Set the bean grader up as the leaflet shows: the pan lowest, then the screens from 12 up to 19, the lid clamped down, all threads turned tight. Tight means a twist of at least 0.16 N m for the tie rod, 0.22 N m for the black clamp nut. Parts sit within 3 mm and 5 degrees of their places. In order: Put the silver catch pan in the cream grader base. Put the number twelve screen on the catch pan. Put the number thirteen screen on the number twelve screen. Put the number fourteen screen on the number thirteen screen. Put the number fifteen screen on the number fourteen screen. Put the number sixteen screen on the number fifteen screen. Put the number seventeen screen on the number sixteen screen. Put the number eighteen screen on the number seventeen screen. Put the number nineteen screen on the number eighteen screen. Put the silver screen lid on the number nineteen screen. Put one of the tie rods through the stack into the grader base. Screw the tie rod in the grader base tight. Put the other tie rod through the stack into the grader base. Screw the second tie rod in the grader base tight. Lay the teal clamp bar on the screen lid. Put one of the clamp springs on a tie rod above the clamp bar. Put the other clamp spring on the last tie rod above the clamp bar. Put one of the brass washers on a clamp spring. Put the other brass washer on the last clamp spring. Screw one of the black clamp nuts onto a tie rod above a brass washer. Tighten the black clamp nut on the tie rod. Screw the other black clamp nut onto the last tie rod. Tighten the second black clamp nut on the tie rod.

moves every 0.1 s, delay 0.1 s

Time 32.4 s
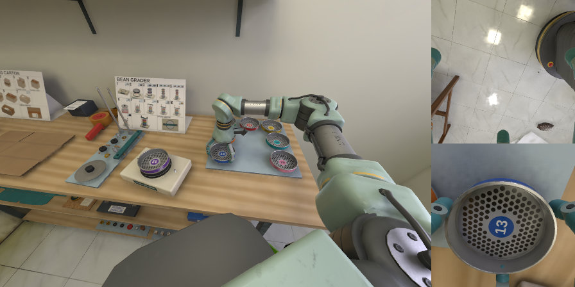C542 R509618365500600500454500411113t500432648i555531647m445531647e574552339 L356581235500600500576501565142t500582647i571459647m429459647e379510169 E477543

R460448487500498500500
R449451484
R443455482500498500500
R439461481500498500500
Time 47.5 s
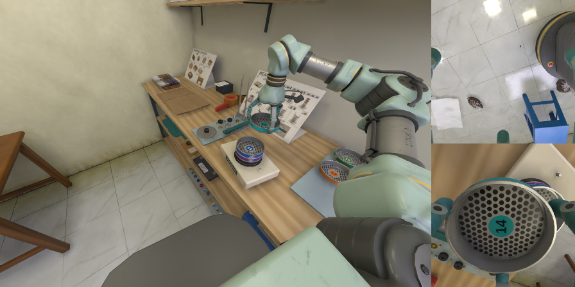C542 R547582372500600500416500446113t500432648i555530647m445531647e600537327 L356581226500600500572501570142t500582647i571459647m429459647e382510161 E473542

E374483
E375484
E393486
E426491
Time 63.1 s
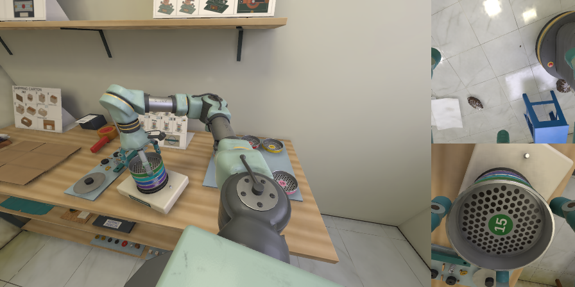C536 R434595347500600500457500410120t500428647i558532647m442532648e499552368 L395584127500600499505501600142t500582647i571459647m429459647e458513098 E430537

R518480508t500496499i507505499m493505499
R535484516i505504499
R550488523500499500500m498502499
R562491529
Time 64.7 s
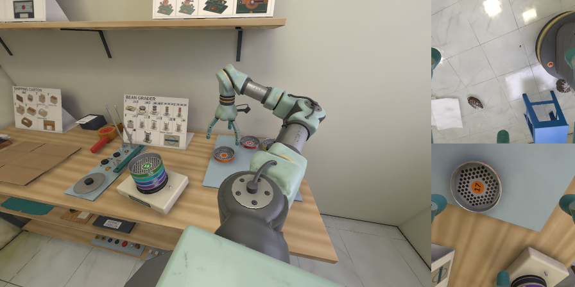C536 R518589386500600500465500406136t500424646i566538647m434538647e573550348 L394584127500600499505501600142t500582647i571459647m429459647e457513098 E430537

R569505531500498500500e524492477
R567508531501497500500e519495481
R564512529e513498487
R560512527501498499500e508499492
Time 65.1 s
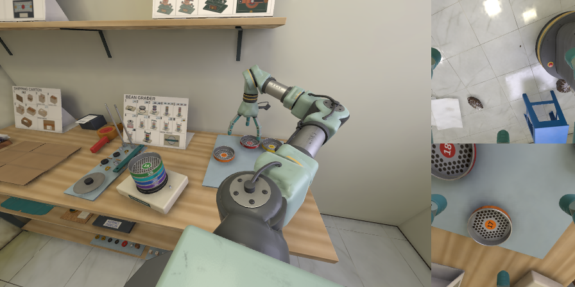C536 R540591396499600500468499405136t500424646i566538647m434538647e580547342 L394584127500600499505501600142t500582647i571459647m429459647e457513098 E430537

R556512525500498499500e503500497
R551512523
R546512521
R542512519501499499500
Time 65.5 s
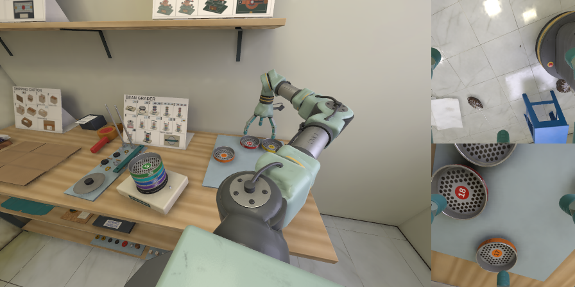C536 R560597406499600499470499405136t500424646i566538647m434538647e581548340 L394584127500600499505501600142t500582647i571459647m429459647e456513098 E430537

R539513517501498499500
R536515516
R533516515
R530518513
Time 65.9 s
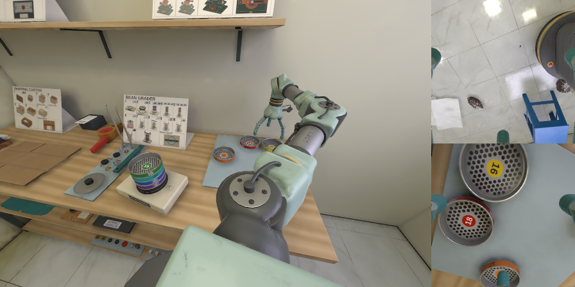C536 R575603413500600499471499404136t500424646i566538647m434538647e578549343 L394584127500600499505501600142t500582647i571459647m429459647e456513098 E430537

R527521512501499500500
R523526510
R519529508
R513529505
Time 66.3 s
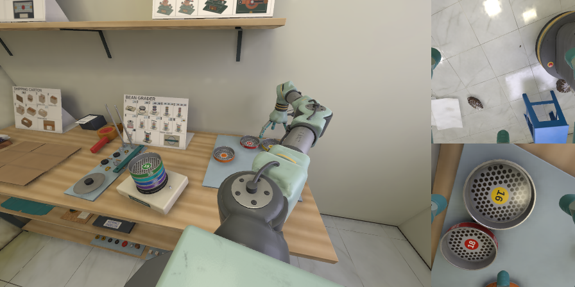C536 R583611417499600500472500404136t500424646i566538647m434538647e574552347 L394584127500600499505501600142t500582647i571459647m429459647e456513098 E430537

R508526503500499499500
R503520501
R502513500
R501506499
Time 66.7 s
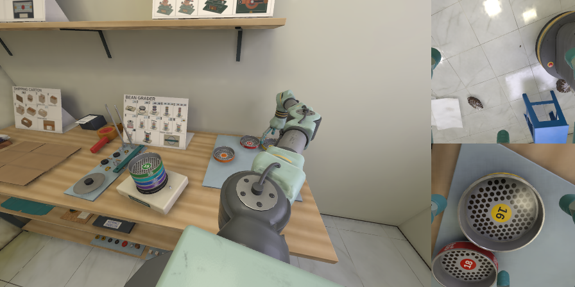C536 R586620418500600500473500404136t500424646i566538647m434538647e571557350 L394584127500600499505501600142t500582647i571459647m429459647e456513098 E430537

hold
hold
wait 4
R500498498
hold
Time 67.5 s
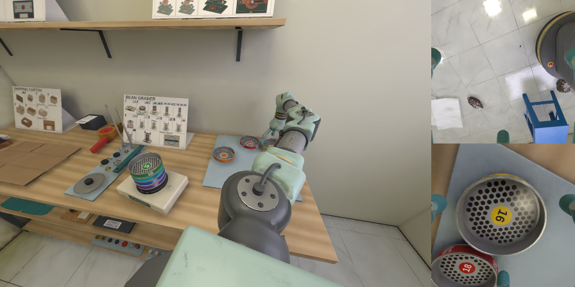C536 R586622418500600500473500404136t500424646i566538647m434538647e571558350 L394584127500600499505501600142t500582647i571459647m429459647e457513098 E430537

hold
hold
R501504500
R502509502
R502514502
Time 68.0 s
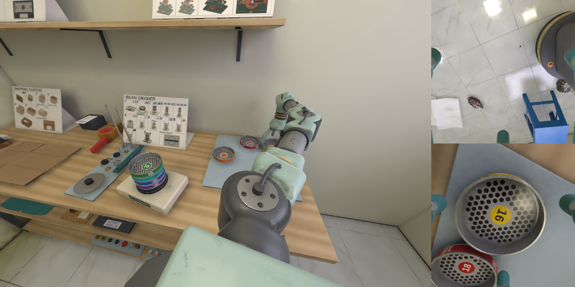C536 R586622418500600500473500404136t500424646i566538647m434538647e571559349 L394584127500600499505501600142t500582647i571459647m429459647e456513098 E430537

R501516501
R500514500e497513500
R500510499
hold
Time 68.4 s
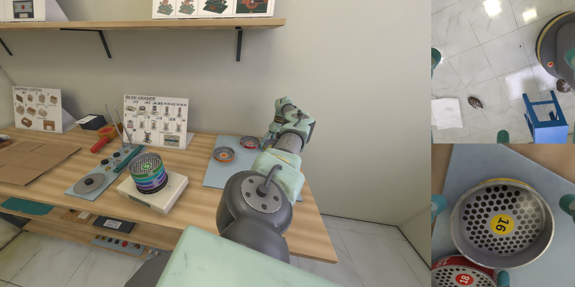C536 R587628418500600500473500404136t500424646i566538647m434538647e569563351 L394584127500600499505501600142t500582647i571459647m429459647e457513098 E430537

R501501499
hold
hold
hold
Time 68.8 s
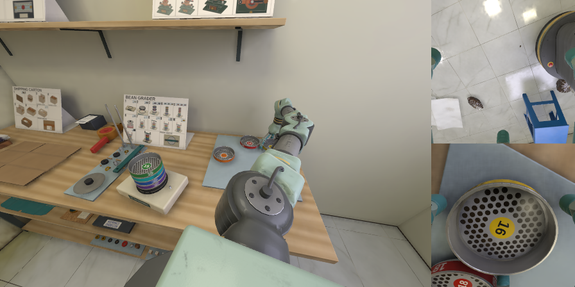C536 R587629418500600500473500404136t500424646i566538647m434538647e569564351 L394584127500600499505501600142t500582647i571459647m429459647e456513098 E430537

Rt500504500i496498500m503498500
Rt500512500i490494500m510494500
Ri490494500m510494500
Rt500509500i491495500m509494500
Rt500498501i496498500m499500500
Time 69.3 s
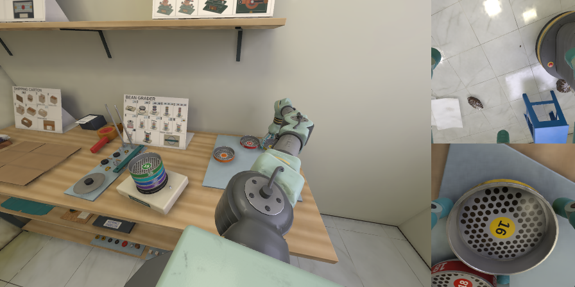C536 R587629418500600500473500404117t500434646i558533647m442534647e569564351 L394584127500600499505501600142t500582647i571459647m429459647e456513098 E430537

Rt500498501i494497501m506497501
Rt500505502i487493501m514493501
Rt500512502i481489501m521489501
R500497499m518490501
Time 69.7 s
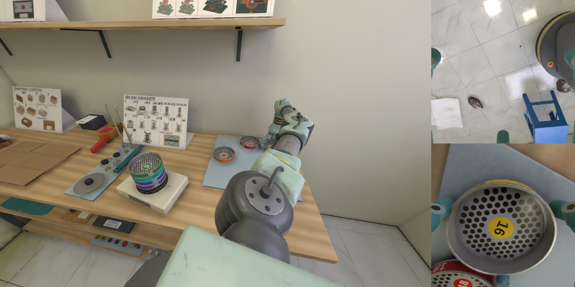C536 R587629418500600500473500404114t500432647i554531647m444532647e569564351 L394584127500600499505501600142t500582647i571459647m429459647e457513098 E430537

R500494499
R500488499i483491500m517490501
R500478499
R500470498
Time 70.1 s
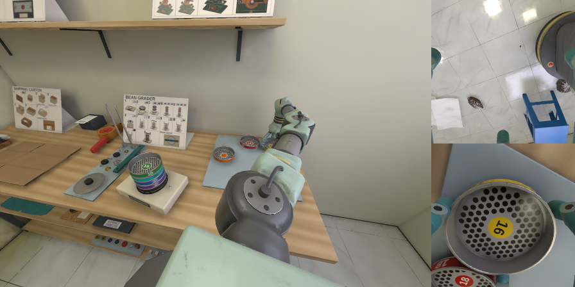C536 R586627418500600500473500404113t500432648i554530647m444532647e569563351 L394584127500600499505501600142t500582647i571459647m429459647e456513097 E430537

R496467496
R491468494500501500500
R486472491
R483475489
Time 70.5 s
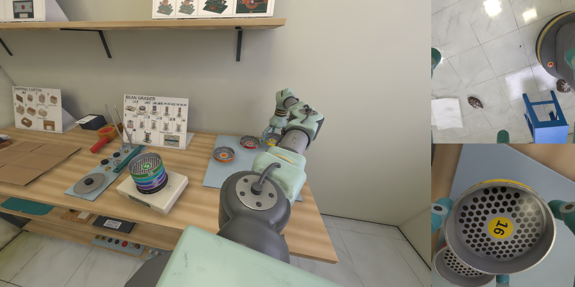C536 R584615417500600500472500404113t500432648i554530647m444532647e573555348 L394584127500600499505501600142t500582647i571459647m429459647e456513098 E430537

R480479487
R478481486500501501500
R475483485
R473483484e511499490
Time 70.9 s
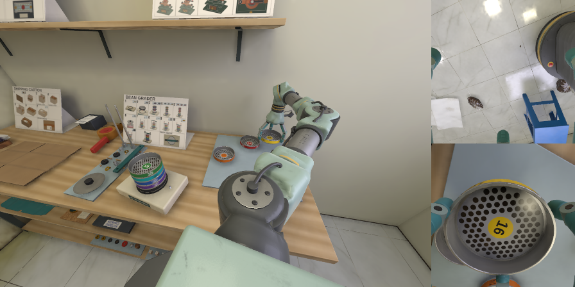C536 R577609413500600500472500404113t500432648i554530647m444532647e578552344 L394584127500600499505501600142t500582647i571459647m429459647e456513098 E430537

R470484483500501500500e510499489
R468483482
R464483480500501500500i484491500m517489501
R461482478500501501500
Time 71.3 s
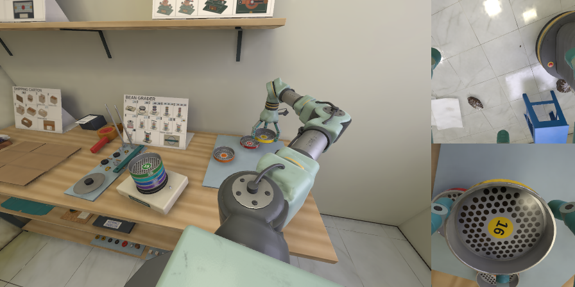C536 R564603406500600500470500405113t500432648i554530647m444532647e582551339 L394584127500600499505501600142t500582647i571459647m429459647e456513098 E430537

R457483477500502501500
R453485475
R447486474e495503506
R442487472499502501500
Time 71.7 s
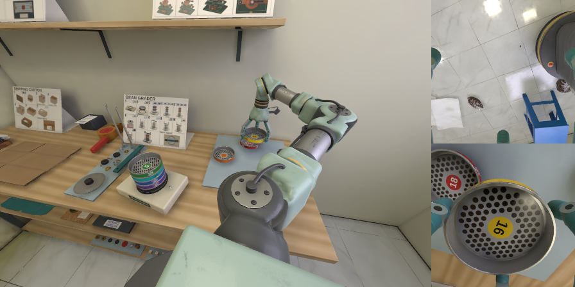C536 R549598399500600501468501405113t500432648i554530647m444531647e583549338 L394584127500600499505501600142t500582647i571459647m429459647e456513098 E430537

R438487471
R436488470500503500500
R434488469500502500500
R434488469500502501500e471507526
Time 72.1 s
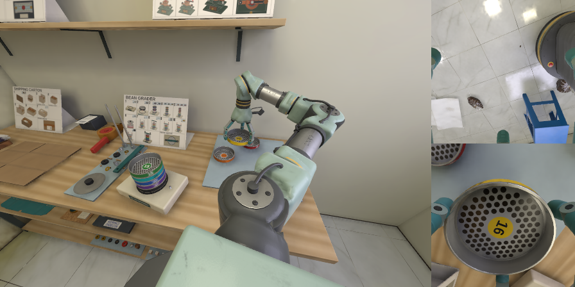C536 R527594389500600501466501406113t500432648i554530647m444531647e579551343 L394584127500600499505501600142t500582647i571459647m429459647e457513098 E430537

R434488469499502501500
R435488469499503501500
R435489469
R435489469500502500500
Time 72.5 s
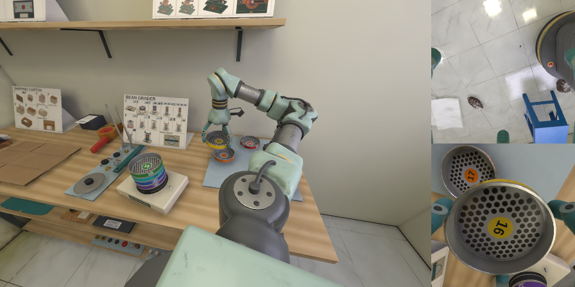C536 R499590376500600500463500407113t500432648i554530647m444531647e563552356 L394584127500600499505501600142t500582647i571459647m429459647e457513098 E430537

R434489469500502500500
R434490469500503501500
R435490469
R436491470500502501500i485490500m517489501
